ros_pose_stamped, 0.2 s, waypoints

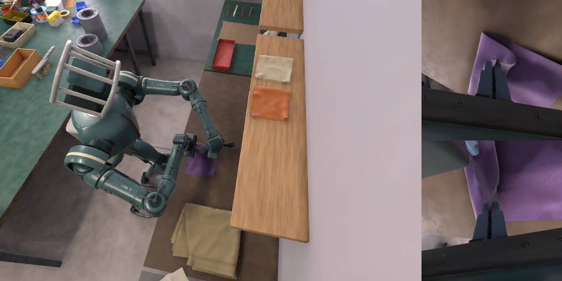R 418 57 845, 21 35 -91, 0 -93 -36, 2. L 508 68 847, -11 37 -92, 0 -93 -37, 2. Base. Camera 598 -537 1929, -9 52 -85, 99 17 0
right_pose: {position: {x: 0.4182, y: 0.0567, z: 0.8450}, orientation: {x: -0.977, y: 0.020, z: -0.104, w: 0.183}}
right_gripper: {position: 0.0023}
left_pose: {position: {x: 0.5080, y: 0.0677, z: 0.8465}, orientation: {x: -0.981, y: -0.012, z: 0.052, w: 0.188}}
left_gripper: {position: 0.0021}
base: {forward: 0.0000, left: 0.0000, turn_left: 0.000}

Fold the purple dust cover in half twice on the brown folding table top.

right_pose: {position: {x: 0.4181, y: 0.0503, z: 0.8430}, orientation: {x: -0.977, y: 0.021, z: -0.101, w: 0.189}}
right_gripper: {position: 0.0041}
left_pose: {position: {x: 0.5081, y: 0.0622, z: 0.8445}, orientation: {x: -0.980, y: -0.008, z: 0.050, w: 0.192}}
left_gripper: {position: 0.0000}
base: {forward: 0.0000, left: 0.0001, turn_left: 0.000}
